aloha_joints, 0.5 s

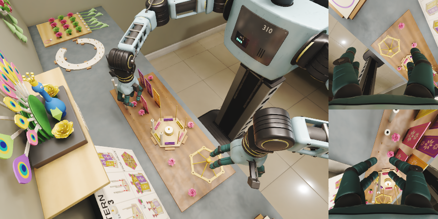R joints 83 27 -86 68 -96 88 19, 576 -158 158, 0 0 -100, -93 -37 0, 24, tips 18 -20 131, 19 20 131, -19 19 131, -19 -20 131. L joints 100 68 -93 111 -84 94 1, 442 293 249, 0 0 -100, 74 -67 1, 112, tips 19 66 131, 19 -66 131, -19 -66 131, -19 66 131. Torso joints 735. Base. Camera 709 322 789, -30 -47 -83, -85 53 0
[1.751, 1.189, -1.627, 1.939, -1.470, 1.643, 0.014, 1.00, 0.019, 0.066, 0.131, 0.019, -0.066, 0.131, -0.019, -0.066, 0.131, -0.019, 0.066, 0.131, 1.443, 0.474, -1.497, 1.187, -1.681, 1.540, 0.326, 0.21, 0.018, -0.020, 0.131, 0.019, 0.020, 0.131, -0.019, 0.019, 0.131, -0.019, -0.020, 0.131, 0.735, 0.000, 0.000, 0.000]

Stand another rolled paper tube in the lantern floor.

[1.752, 1.188, -1.627, 1.939, -1.470, 1.643, 0.014, 1.00, 0.019, 0.066, 0.131, 0.019, -0.066, 0.131, -0.019, -0.066, 0.131, -0.019, 0.066, 0.131, 1.378, 0.549, -1.514, 1.134, -1.706, 1.459, 0.206, 0.22, 0.018, -0.020, 0.131, 0.019, 0.020, 0.132, -0.019, 0.020, 0.131, -0.019, -0.020, 0.131, 0.735, 0.000, 0.000, 0.000]
